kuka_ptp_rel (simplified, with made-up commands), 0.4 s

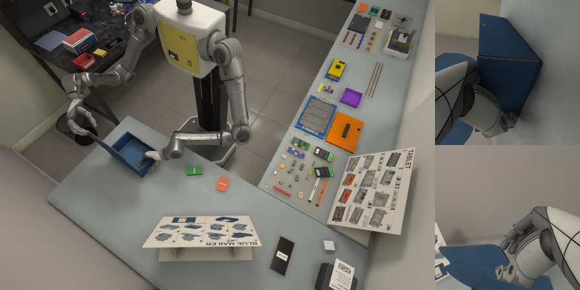R joints 22 24 -5 118 55 -68 52, 640 -136 268, 2 85 -53, 100 1 5, 27, tips 15 29 134, 25 71 136, 6 73 135, -11 73 131. L joints 17 34 -47 108 27 -33 -45, 604 93 21, 71 -5 -70, -2 100 -10, 4, tips 17 -41 132, 25 -60 133, 7 -62 135, -12 -64 131. Torso joints 810. Base. Camera 754 657 1092, -40 -28 -87, -57 82 0

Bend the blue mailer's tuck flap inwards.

R: PTP_REL {A1 2.13, A2 -2.63, A3 -3.26, A4 -3.31, A5 -3.20, A6 -0.02, A7 2.02}
R: GRIP(16.4)
R: SET_thumb({thumb_x 0.9, thumb_y 4.8, thumb_z 0.0})
R: SET_index({index_x 0.0, index_y 1.3, index_z -0.3})
R: SET_middle({middle_x 0.0, middle_y -4.5, middle_z 0.0})
R: SET_ring({ring_x 0.0, ring_y -6.1, ring_z 0.0})
L: PTP_REL {A1 -0.04, A2 -0.02, A3 0.02, A4 0.06, A5 -0.07, A6 -0.05, A7 0.01}
L: GRIP(0.0)
